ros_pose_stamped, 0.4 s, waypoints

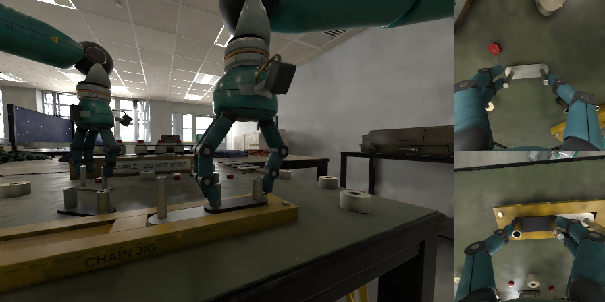R 402 -18 48, 0 0 -100, -39 92 0, 66, tips 0 -33 146, 12 49 146, -12 50 146. L 534 302 47, 1 0 -100, -37 -93 -1, 68, tips 0 37 146, 12 -50 147, -12 -47 146. Base. Camera 185 2 103, 100 3 -5, 3 -100 0
right_pose: {position: {x: 0.4023, y: -0.0176, z: 0.0478}, orientation: {x: -0.200, y: 0.980, z: 0.000, w: 0.002}}
right_gripper: {position: 0.0660}
right_thumb: {thumb_x: 0.0000, thumb_y: -0.0334, thumb_z: 0.1459}
right_index: {index_x: 0.0115, index_y: 0.0493, index_z: 0.1462}
right_middle: {middle_x: -0.0115, middle_y: 0.0502, middle_z: 0.1460}
left_pose: {position: {x: 0.5344, y: 0.3018, z: 0.0474}, orientation: {x: -0.982, y: 0.191, z: -0.002, w: 0.003}}
left_gripper: {position: 0.0683}
left_thumb: {thumb_x: 0.0000, thumb_y: 0.0369, thumb_z: 0.1459}
left_index: {index_x: 0.0115, index_y: -0.0498, index_z: 0.1467}
left_middle: {middle_x: -0.0115, middle_y: -0.0471, middle_z: 0.1463}
base: {forward: 0.0000, left: 0.0000, turn_left: 0.000}

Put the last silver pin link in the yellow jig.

right_pose: {position: {x: 0.4015, y: -0.0175, z: 0.0496}, orientation: {x: -0.200, y: 0.980, z: 0.000, w: 0.002}}
right_gripper: {position: 0.0717}
right_thumb: {thumb_x: 0.0000, thumb_y: -0.0372, thumb_z: 0.1461}
right_index: {index_x: 0.0115, index_y: 0.0525, index_z: 0.1463}
right_middle: {middle_x: -0.0115, middle_y: 0.0540, middle_z: 0.1461}
left_pose: {position: {x: 0.5346, y: 0.3018, z: 0.0765}, orientation: {x: -0.982, y: 0.191, z: -0.002, w: 0.003}}
left_gripper: {position: 0.0534}
left_thumb: {thumb_x: 0.0000, thumb_y: 0.0256, thumb_z: 0.1441}
left_middle: {middle_x: -0.0115, middle_y: -0.0342, middle_z: 0.1461}
